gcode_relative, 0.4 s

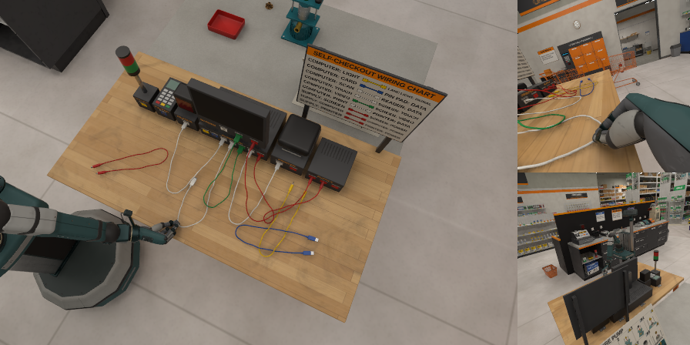R 605 342 861, 28 80 -53, 94 -34 0, 0, tips 16 42 125, 17 51 125, 7 45 63. Base. Camera 997 258 2088, -15 31 -94, 91 42 0

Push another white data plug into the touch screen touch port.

G91 G1 X44.1 Y-7.0 Z0.2 A0.1 B0.0 C-2.2 S0.0
M100 (thumb) 0.7 4.9 -1.8
M100 (index) 1.7 -4.1 -2.2
